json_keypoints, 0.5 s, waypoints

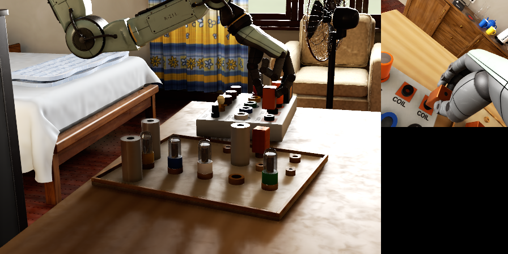R 683 104 127, 0 0 -100, 100 1 0, 25, tips 19 35 148, 31 80 150, 9 80 150, -13 52 67. Camera 911 -1252 433, -29 91 -28, 95 30 -2
{"arm": {"points": [682.3, 104.7, 247.0, 660.1, 104.2, 126.9, 705.4, 104.7, 127.1], "thumb": [19.5, 35.3, 148.4], "index": [31.0, 79.7, 149.6], "middle": [8.8, 79.8, 149.7], "ring": [-13.5, 52.2, 67.0]}}

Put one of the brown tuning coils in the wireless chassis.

{"arm": {"points": [680.3, 103.3, 242.9, 667.3, 103.3, 122.6, 698.1, 103.7, 123.2], "thumb": [24.5, 77.5, 129.7], "index": [28.1, 58.8, 142.7], "middle": [7.2, 57.9, 139.8], "ring": [-13.4, 52.3, 67.0]}}
